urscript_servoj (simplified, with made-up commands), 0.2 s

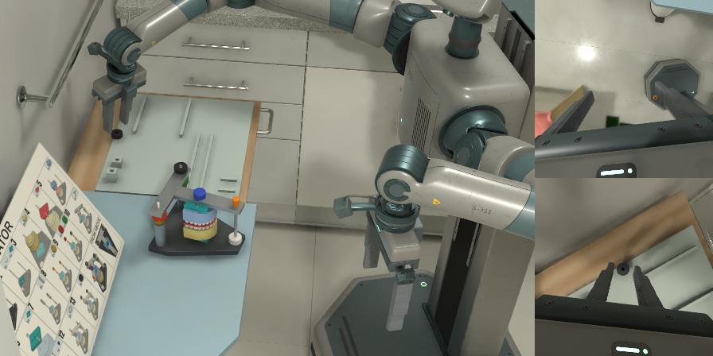R joints 97 35 -107 71 -94 80 -90, 767 -351 32, 14 -19 -97, -81 -59 0, 41. L joints 18 114 1 123 120 -93 30, 355 486 254, 0 0 -100, 0 -100 0, 128. Torso joints 607. Base. Camera 758 1380 1319, -16 -74 -65, -98 19 3
right: servoj([1.6956, 0.6177, -1.8645, 1.2455, -1.6469, 1.3940, -1.5629])
right: rq_move(174)
left: servoj([0.3128, 1.9853, 0.0179, 2.1482, 2.0931, -1.6310, 0.5313])
left: rq_move(0)
set_torso([0.607])
set_base([0.000, 0.000, 0.0000])

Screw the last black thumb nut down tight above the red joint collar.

right: servoj([1.6938, 0.6182, -1.8668, 1.2487, -1.6548, 1.3887, -1.5675])
set_base([0.000, 0.000, -0.0004])
